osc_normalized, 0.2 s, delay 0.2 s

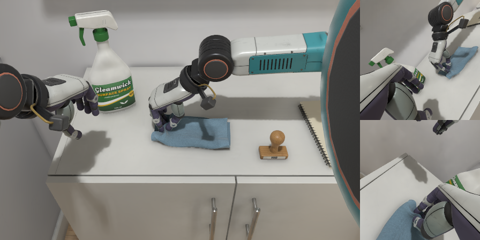R 578 -187 24, 1 1 -100, 76 65 2, 0, tips 16 43 121, 22 60 122, 2 56 124, -13 57 121, -30 59 108. L 601 -6 157, 6 -13 -99, -43 89 -14, 42, tips 15 -19 122, 21 -76 123, 4 -77 123, -12 -77 119, -27 -79 107. Camera 161 149 589, 52 -47 -71, -69 -72 -3

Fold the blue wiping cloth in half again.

[0.014, 0.012, 0.002, 0.000, 0.000, 0.000, -0.01, 0.000, -0.035, -0.004, 0.001, -0.006, -0.003, 0.000, 0.006, -0.001, -0.002, 0.007, 0.001, 0.003, 0.009, -0.005, 0.000, 0.000, 0.000, 0.000, 0.000, 0.000, 0.09, 0.000, 0.000, 0.000, 0.000, 0.000, 0.000, 0.000, 0.000, 0.000, 0.000, 0.000, 0.000, 0.000, 0.000, 0.000]
